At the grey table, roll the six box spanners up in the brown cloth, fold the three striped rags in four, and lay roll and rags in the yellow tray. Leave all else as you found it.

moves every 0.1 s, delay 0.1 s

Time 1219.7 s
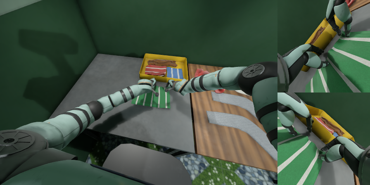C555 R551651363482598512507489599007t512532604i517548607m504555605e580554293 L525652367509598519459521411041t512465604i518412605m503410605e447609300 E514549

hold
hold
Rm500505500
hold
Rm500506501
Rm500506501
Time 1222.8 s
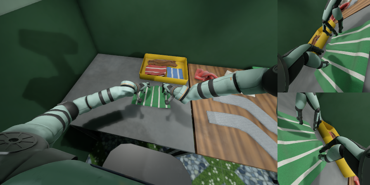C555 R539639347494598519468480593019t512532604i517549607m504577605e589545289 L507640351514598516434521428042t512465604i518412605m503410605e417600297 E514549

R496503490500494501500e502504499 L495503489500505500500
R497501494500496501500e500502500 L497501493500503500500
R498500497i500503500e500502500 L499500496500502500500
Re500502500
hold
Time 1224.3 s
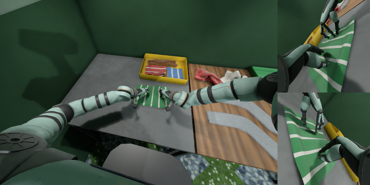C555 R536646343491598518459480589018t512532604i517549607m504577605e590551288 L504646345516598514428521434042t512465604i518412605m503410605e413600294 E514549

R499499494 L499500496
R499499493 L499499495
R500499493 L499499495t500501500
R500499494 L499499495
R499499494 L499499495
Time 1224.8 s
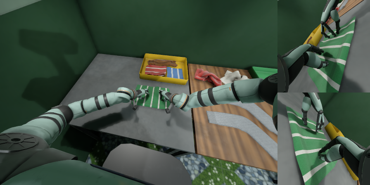C555 R536646340491598518459480589018t512533604i517549607m504577605e591552287 L504646344516598514428521434040t511464603i518412605m503410605e413601293 E514549

R499499494 L499499496
R500499495 L499498497
R500499496 L499498497
R499499497
hold
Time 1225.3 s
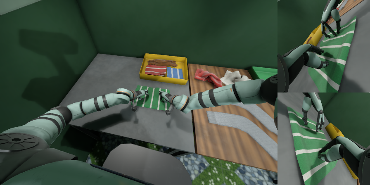C555 R536646338491598518459480589017t512533604i517549607m504577605e592552287 L503646342516598514428521434041t511464603i518412605m503410605e412601292 E514549

R500499498 L500499499
hold
hold
hold
R500497500 L500497499
R500495500 L500495499
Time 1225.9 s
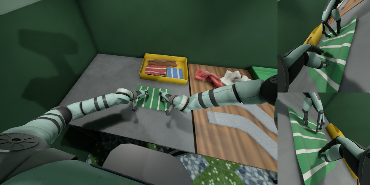C555 R536646338491598518459480589018t512533604i517549607m504577605e592552287 L503646342516598514428521434041t511465603i518412605m503410605e412601292 E514549

R501492499 L500492500
R501490499e497490502 L500490500
R500490500e497490502 L500489500
R500490500 L499490500
R501491500i500503500 L499492499
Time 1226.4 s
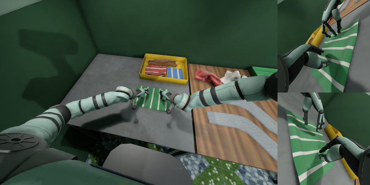C554 R536643338491598518459480589018t512532604i517550607m504577605e592548287 L503642342516598514428521434041t511465604i518412605m503410605e411600293 E514549

R501493500 L500494499
hold
L500498499
hold
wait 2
Re510512494
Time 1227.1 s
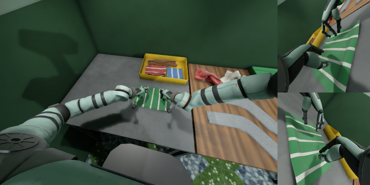C555 R536641338491598518459480589018t512532604i517549607m504577605e593546287 L503641342516598514428521434041t511465604i518412605m503410605e410599293 E514549

Re522525486
Re523531483
Re520533482
R500499499e517535480
Re513537479
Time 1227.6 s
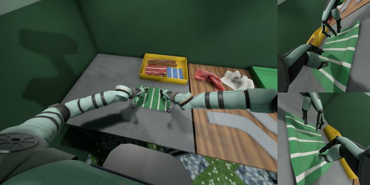C555 R539646339491598518459480589018t512532604i517549607m504577605e605563281 L506646343516598514427521434041t511465604i518412605m503410605e413604294 E514549

R500498499e510538478
Re506540477
Re501541476
R501499500500500500500t501489500i501507499m500483500e497536479 L500498500499500500500t501521502i500513501m500517500
R502497502499501499500t501483500i501514498m500487500e496517492 L500497502498499502500t501535501i500508501m500511500
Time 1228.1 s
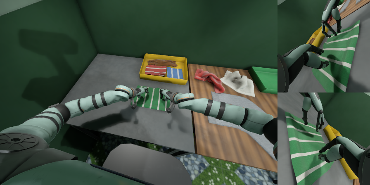C554 R536641338491598517459480589018t512532604i517549607m504576605e607579268 L503641343516598514428521434041t511466604i518412605m503411605e410599293 E514549

R502495504496502498500t501480500i501517498m500495500e496498506 L499495506497498504500t501537500i500501500m500502500
R503494508493503497500t500480500i501520499m500509500 L498493511494497506500t501530498i500490499m500489500
R505492511490504496500t500481500i500520499m500515500 L497492515492495508500
R506490512488505495500t500481500i500519500m500518500 L497491518490494509500i500495499
R506490512487506494500t500483499i500514500m500516500 L498490519490494510500
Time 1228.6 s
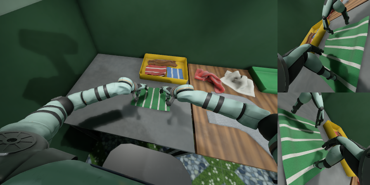C554 R538638342497600505463495593060t513504605i518576606m504576605e604579271 L501638348505600504431506428081t513509604i518413605m503411606e414595300 E514549

R506491513486506495500i500509499m500511500 L498491518490495510500
R505493513486506495500i500504499 L499494516490495509500
R503498512487506496500 L501498514490494509500
R502501511489506496500 L503501512490495508500
R501503510490505497500 L504502510492496507500
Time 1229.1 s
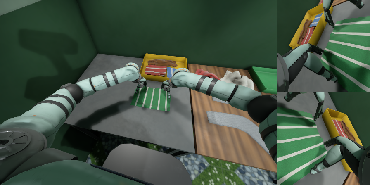C555 R541636348505598478475522594081t512490603i518588604m503590606e595569281 L500636357488598483440479423081t513510603i518411604m503411606e425586310 E514549

R500503508491504498500 L504502508493496506500
R499502505494503498500 L503502505495497504500
R499500502497502498500 L502501502498498502500
hold
L500498499500500501500
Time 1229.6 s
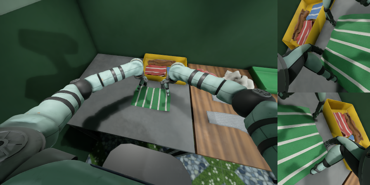C555 R541638352507594466482535592081t512490603i518589604m503590605e584569286 L502638360481594472447466423081t513510603i518411604m503411606e435583314 E514549

R501499499
hold
hold
hold
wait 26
R499504496 L499503497
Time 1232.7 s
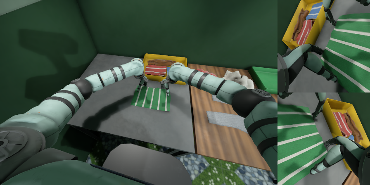C555 R541638352507594466482535592081t512490603i518589604m503590605e584569286 L502638360481594472447466423081t513510603i518411604m503411606e436583314 E514549

R499509495 L499508496
R499509496 L500508497
R500506498 L500506498
R500503499 L499503499
R500500498 L499500499
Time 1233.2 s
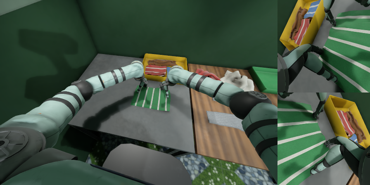C555 R541642351507594466482535592081t512490603i518589604m503590605e584571286 L502642360481594472447466423081t513510603i518411604m503411606e436585313 E514549

R500499495 L499499497
R500499493 L499499495
R499499493 L499499494
R499499493 L499499494
R500499493 L499498494
